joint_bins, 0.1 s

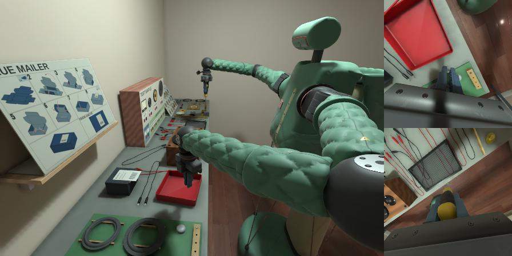R joints 119 85 -108 118 -82 98 -127, 589 -532 1138, 0 1 -100, -33 -94 -1, 29. L joints 101 71 -114 127 -95 77 -77, 591 366 941, 0 0 -100, -74 67 0, 7. Torso joints 693. Base. Camera 495 952 1443, 13 -91 -40, -99 -14 1

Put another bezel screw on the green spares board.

128 128 128 128 128 128 128 44 126 137 128 128 125 128 119 0 128 128 128 128
